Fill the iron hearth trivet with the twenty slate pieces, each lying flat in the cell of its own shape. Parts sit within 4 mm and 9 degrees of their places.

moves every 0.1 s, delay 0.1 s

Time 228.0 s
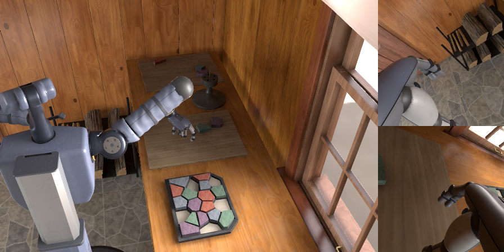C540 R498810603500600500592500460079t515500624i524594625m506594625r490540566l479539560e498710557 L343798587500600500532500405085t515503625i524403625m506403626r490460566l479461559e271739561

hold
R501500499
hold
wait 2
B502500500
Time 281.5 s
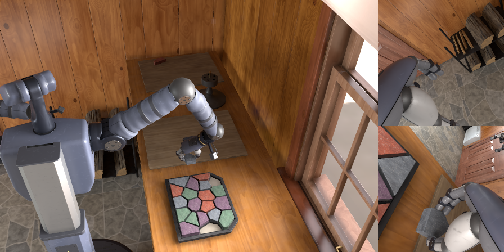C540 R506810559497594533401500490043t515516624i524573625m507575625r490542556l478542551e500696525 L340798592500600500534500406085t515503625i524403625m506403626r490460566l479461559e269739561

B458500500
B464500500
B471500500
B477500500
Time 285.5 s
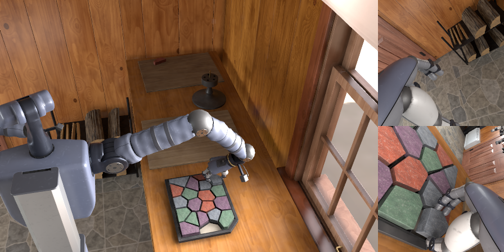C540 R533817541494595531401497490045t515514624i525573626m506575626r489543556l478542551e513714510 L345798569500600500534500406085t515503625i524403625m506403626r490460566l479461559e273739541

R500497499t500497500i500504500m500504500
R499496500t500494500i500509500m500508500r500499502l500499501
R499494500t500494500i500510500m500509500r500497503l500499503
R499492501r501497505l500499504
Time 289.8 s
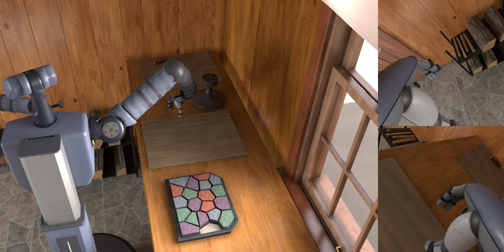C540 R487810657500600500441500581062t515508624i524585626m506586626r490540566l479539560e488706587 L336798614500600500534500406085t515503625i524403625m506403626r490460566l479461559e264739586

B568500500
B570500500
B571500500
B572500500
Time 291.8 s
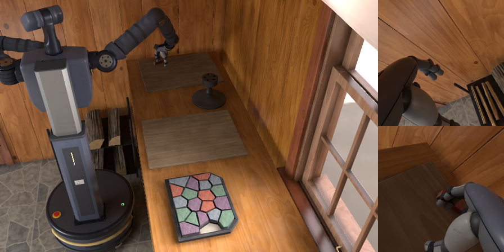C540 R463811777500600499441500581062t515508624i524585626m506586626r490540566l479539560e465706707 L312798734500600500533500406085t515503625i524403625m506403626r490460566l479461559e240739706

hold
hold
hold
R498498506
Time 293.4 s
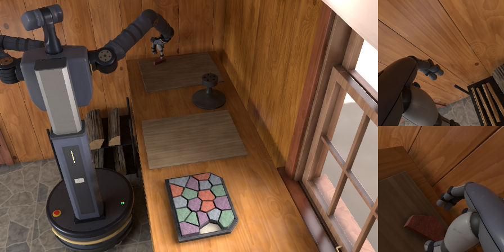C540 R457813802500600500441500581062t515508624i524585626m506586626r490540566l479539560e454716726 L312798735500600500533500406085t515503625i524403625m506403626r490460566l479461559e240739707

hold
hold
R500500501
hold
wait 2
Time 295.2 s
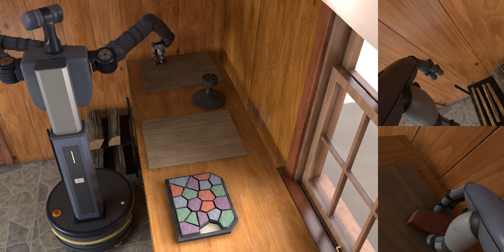C540 R457822803500600500441500580040t515516625i524569626m506574625r490540566l479539560e454723729 L312798735500600500533500406085t515503625i524403625m506403626r490460566l479461559e240739707

Rt501511499i500497499m500494499r500500497l500500497
Rt501509499i500498499m500496499
Rt501509499i499496499m500496500r500500497l501500497
Rt501509498i499495499m500496499r500500497
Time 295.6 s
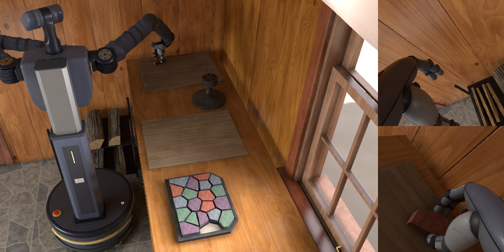C540 R457822803500600500441500581037t515519625i524570626m506572625r490540563l479539557e454723729 L312798735500600500533500406085t515503625i524403625m506403626r490460566l479461559e240739707

R499498500t501510498m500495499l501501498
R500490500r500500497l500500498
R500481498i499494499l500500498
R501477492t501510499r500501497l500500498
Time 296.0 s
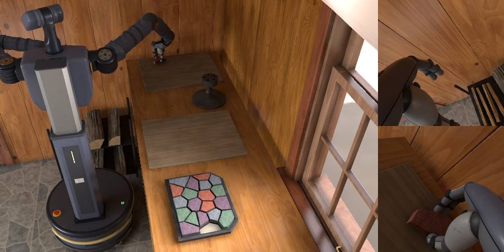C540 R457819803500600500441500581037t515519624i524570626m506572625r490540560l479540554e454722728 L312798735500600500533500406085t515503625i524403625m506403626r490460566l479461559e240739707

R504477482500501500500t501511498m500494498l500501498
R509483466500503500500t501513498i499493498r500501498l500501498
R512490452500504500500t501514497r500501498
R514495442499505500500l500501499e522476458
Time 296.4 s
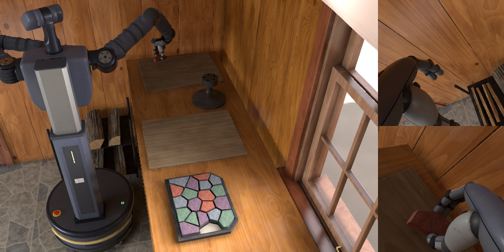C540 R460811790501600501444500583036t515519624i524569625m506571625r490541557l478541552e461709715 L312798735500600500533500406085t515503625i524403625m506403626r490460566l479461559e240739707

R515495438499505500500r500501499e519477455
R514496438499505500500t501513498r499502499e517480452
R514496438500506500500e514483452
R515497437499506500500e510484452
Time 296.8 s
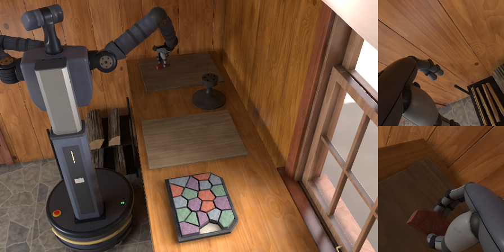C540 R466809763500600501451499587036t515519624i524569625m506571625r490543556l478542551e469701694 L312798735500600500533500406085t515503625i524403625m506403626r490460566l479461559e240739707

R516497437499505500500e506485453
R516497437499505500500
R516497437499506500500
R516497438499506500500
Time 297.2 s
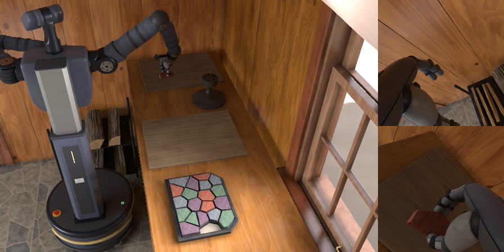C540 R473808736500600501459499591036t515519624i524569625m506571625r490543556l478542551e471695673 L312798735500600500533500406085t515503625i524403625m506403626r490460566l479461559e240739707

R516498437499505500500
R517499437499505499500
R517499437499506499500
R516499437499506500500
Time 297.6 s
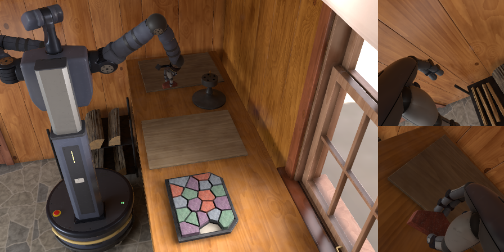C540 R479808709500600501466499594036t515519624i524569625m506571625r490543556l478542551e468692655 L312798735500600500533500406085t515503625i524403625m506403626r490460566l479461559e240739707

R516499437499506500500
R517499437499506499500
R517500438499505499500
R514501446499504500500
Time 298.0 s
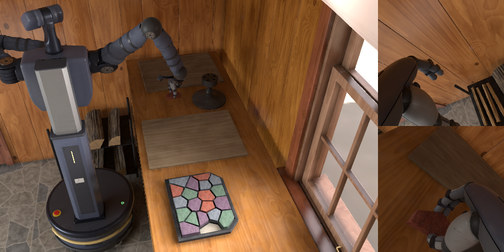C540 R485809682500600501474499597036t515519624i524569625m506571625r490543556l478542551e463691643 L312798735500600500533500406085t515503625i524403625m506403626r490460566l479461559e240739707

R512502456499504500500e499501497
R508502470e502500505
R505501483499501500500e503500506
R502500492e502500503
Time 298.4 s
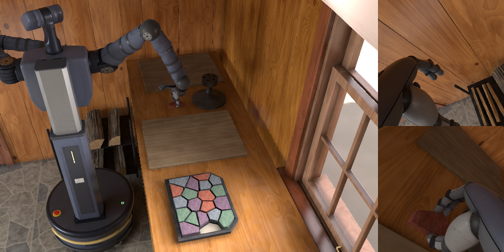C540 R489809668500600500478500598036t515519624i524569625m506571625r490543556l478542551e464691642 L312798735500600500533500406085t515503625i524403625m506403626r490460566l479461559e240739707

Re500500502
hold
hold
hold
hold
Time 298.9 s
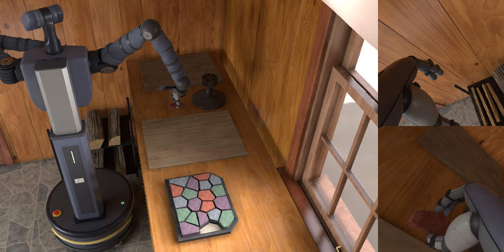C540 R489810667500600500478500598036t515519624i524569625m506571625r490543556l478542551e464691643 L312798735500600500533500406085t515503625i524403625m506403626r490460566l479461559e240739707

hold
B495500500
B488500500
B482500500
B476500500
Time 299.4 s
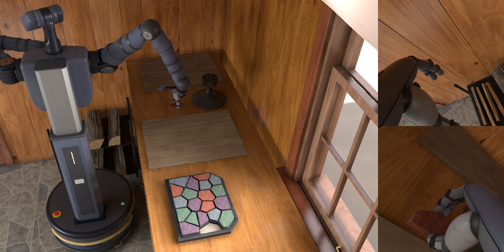C540 R490810665500600500478500598036t515519624i524569625m506571625r490543556l478542551e464691638 L312798732500600499533500406085t515503625i524403625m506403626r490460566l479461559e241739703

B470500500
B465500500
B460500500
B454500500
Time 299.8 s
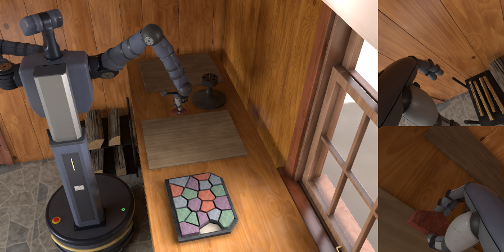C540 R492810651500600500478500598036t515519624i524569625m506571625r490543556l478542551e467691624 L315798719500600500533500406085t515503625i524403625m506403626r490460566l479461559e244739688

B449500500
B445500500
B442500500
B438500500
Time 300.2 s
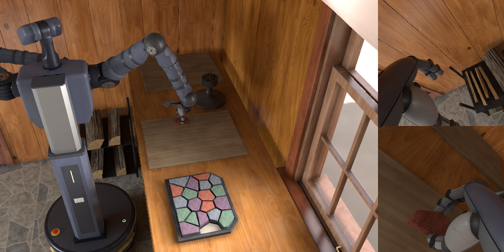C540 R497810628500600500478500598036t515519624i524569625m506571625r490543556l478542551e472691600 L320798696500600500533500406085t515503625i524403625m506403626r490460566l479461559e248739665

B435500499
B432500499
B430500500
B428500500
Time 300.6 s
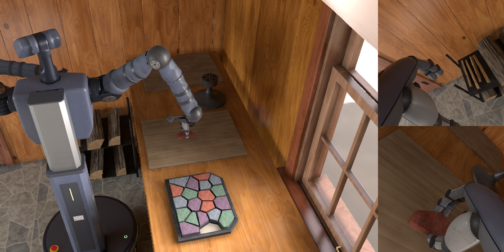C540 R502810600500600500478500598036t515519624i524569625m506571625r490543556l478542551e478691571 L325798668500600500533500406085t515503625i524403625m506403626r490460566l479461559e254739636

Rt500514498m500493498 B427500500
B427500500
B427500500
B428500500
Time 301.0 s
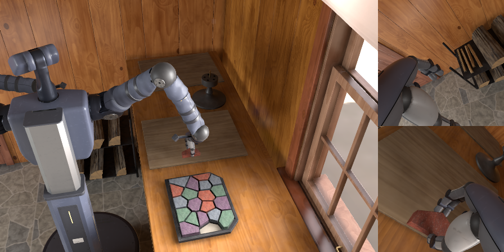C540 R508810572500600500478500598036t515519625i524569625m507571625r490543556l478542551e482691548 L331798640500600500533500406085t515503625i524403625m506403626r490460566l479461559e259739613

B429500500
B430500500
B432500499
B434500499
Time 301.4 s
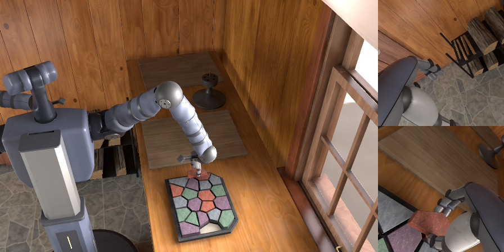C540 R514810538500600500479500598036t515519625i524569625m507571625r490543556l478542551e490691510 L337798606500600500533500406085t515503625i524403625m506403626r490460566l479461559e266739575

B437500500
B441500500
B446500500
B450500500
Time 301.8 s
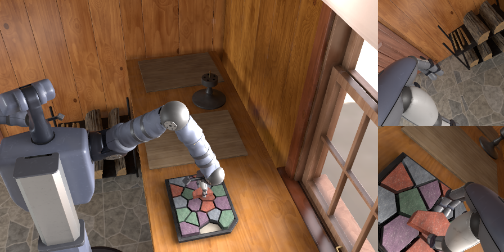C540 R520810511500600500479500598036t515519625i524569625m507571625r490543556l478542551e495691484 L343798579500600500533500406085t515503625i524403625m506403626r490460566l479461559e271739549

B454500500
B459500500
B464500500
B470500500
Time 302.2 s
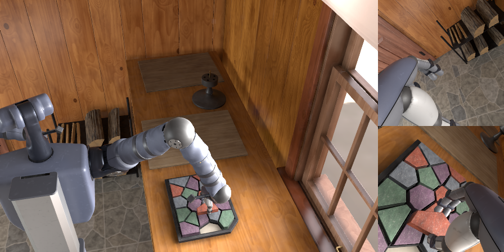C540 R523810492500600500479500598036t515519625i524569625m507571625r490543556l478542551e498691466 L346798560500600500533500406085t515503625i524403625m506403626r490460566l479461559e275739531

B475500500
Rt502514498 B481500500
B488500500
B494500500
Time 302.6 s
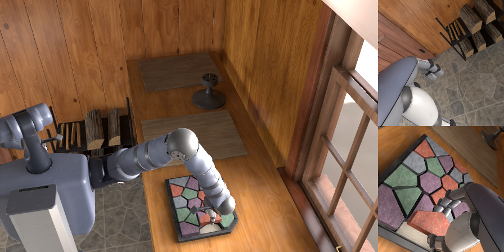C540 R525810482500600500479500598036t515519625i524569625m507571625r490543556l478542551e500691457 L348798550500600500533500406085t515503625i524403625m506403626r490460566l479461559e277739523

hold
hold
hold
hold
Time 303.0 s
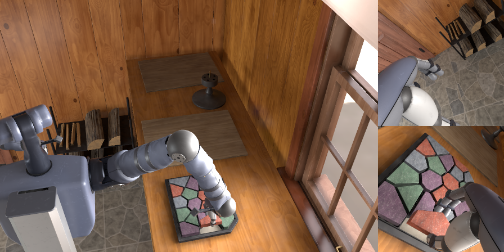C540 R525810482500600500479500598036t516519625i524569625m507571625r490543556l478542551e500691457 L348798550500600500533500406085t515503625i524403625m506403626r490460566l479461559e277739522

R500500499
R500504500
R500507501499500499500e506504506
R501508500e506504509
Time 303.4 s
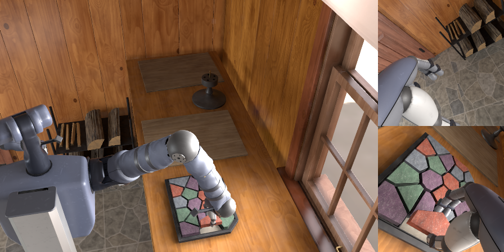C540 R525811482500600500479500598036t516519625i524569625m507571625r490543556l478542551e501692458 L348798550500600500533500406085t515503625i524403625m506403626r490460566l479461559e277739522

R501507500499499499500e505504507
R500504500e503502504
hold
hold
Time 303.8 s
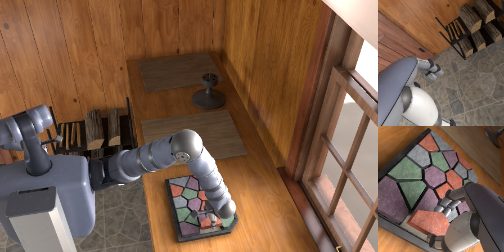C540 R526813482501600499478502597036t516519625i524569625m507571625r490543556l478542551e503693460 L349798550500600500533500406085t515503625i524403625m506403626r490460566l479461559e277739522

hold
R499503501499501499500
R499507501498501499500
R500508500
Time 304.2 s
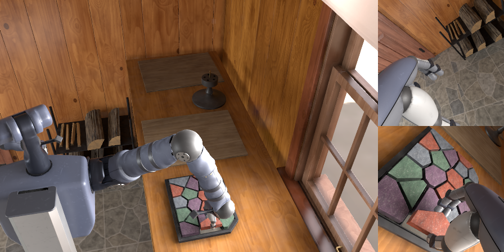C540 R526815482502600498479503598036t516519625i524569625m507571625r490543556l478542551e503694460 L348798550500600500533500406085t515503625i524403625m506403626r490460566l479461559e277739522

R500507500
R500504500
R500501500t500514497i499494499
hold
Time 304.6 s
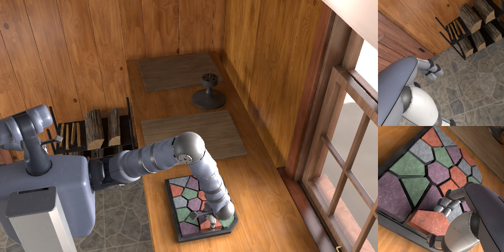C540 R526817482502600497479504598036t516519625i524569625m507571625r490543556l478542551e504696459 L349798550500600500533500406085t515503625i524403625m506403626r490460566l479461559e277739522

hold
R500500500t500507499i500497499m500496499
R500501500t501500500i500499500m500499500
Rt500498500i500501500m500501500
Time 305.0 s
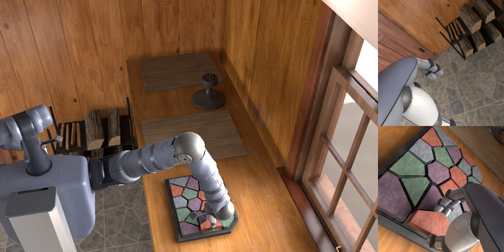C540 R526818482502600497479504598037t515518625i524570625m507571625r490543556l478542551e505696459 L348798550500600500533500406085t515503625i524403625m506403626r490460566l479461559e277739522

R500498500t500498500i500503500m500503500
R500497500t500497500i500505500m500504500
R499496500t500492500i500512500m500510500r500498504l501498502
R499494500t500487500i500517500m500515500r500499504l501497503
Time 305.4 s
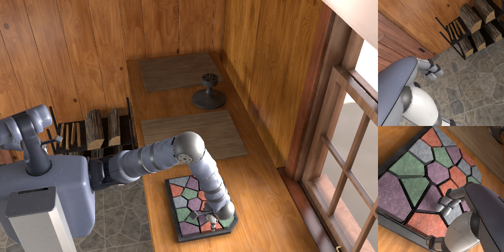C540 R526817482502600497479504598048t515514625i524576626m507577625r490542557l478541552e504695460 L348798550500600500533500406085t515503625i524403625m506403626r490460566l479461559e277739522

R501491500t500490500r500498507l500498505
R505487502
R510483504r500500503l501500502
R520479508r500500502l501500502
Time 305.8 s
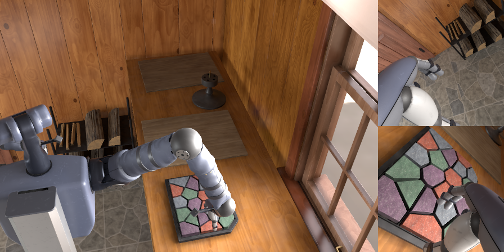C540 R528811483502600497479504598070t515504625i524589626m507589625r490541563l478539556e502692462 L348798550500600500533500406085t515503625i524403625m506403626r490460566l479461559e277739522

R529476512501500501500r500500502
R535475515l500500502
R537474516501500501500r500500502l500500502
R537474516
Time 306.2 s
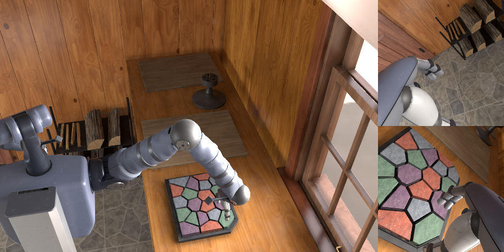C540 R540801488501600498478503598071t515504625i524589626m507589625r490541565l478539558e502690467 L348798550500600500533500406085t515503625i524403625m506403626r490460566l479461559e277739522

R536474515502500500500
R531477513
R526481511
R518487508
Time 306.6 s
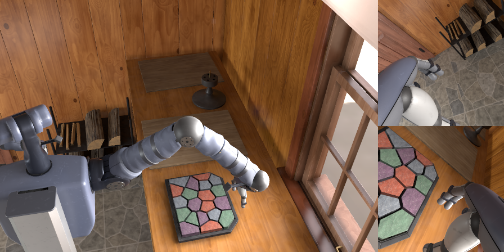C540 R556790495501600499478501598071t515504625i524589626m507589625r490541566l478539560e505692474 L348798550500600500533500406085t515503625i524403625m506403626r490460566l479461559e277739522

R510493505501500501500
R504497501
hold
hold
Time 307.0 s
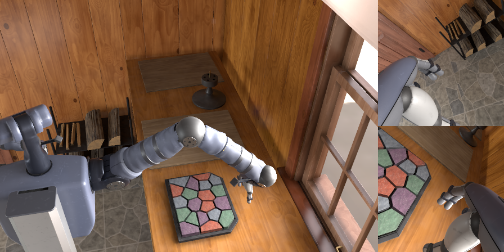C540 R559788496499600500478500598071t515504625i524589626m507589625r490541566l478539560e506693475 L348798550500600500533500406085t515503625i524403625m506403626r490460566l479461559e277739522

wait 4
R500499500
hold
hold
R500500500
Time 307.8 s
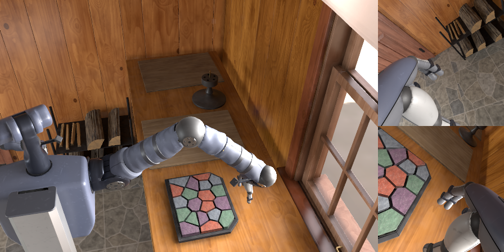C540 R559788496500600500478500598071t515504625i524589626m507589625r490541566l478539560e506693475 L348798550500600500533500406085t515503625i524403625m506403626r490460566l479461559e277739522

hold
hold
hold
hold
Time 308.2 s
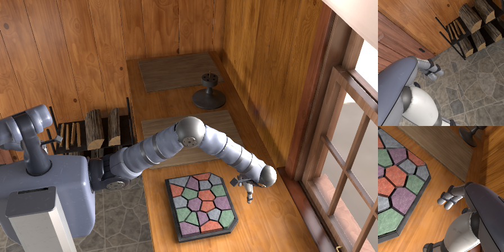C540 R559788496500600500478500598071t515504625i524589626m507589625r490541566l478539560e506693475 L348798550500600500533500406085t515503625i524403625m506403626r490460566l479461559e277739522

hold
hold
hold
hold
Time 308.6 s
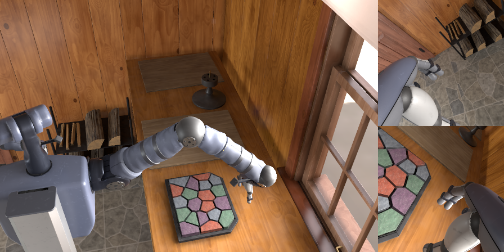C540 R559788496500600500478500598071t515504625i524589626m507589625r490541566l478539560e506693475 L348798550500600500533500406085t515503625i524403625m506403626r490460566l479461559e277739522

done
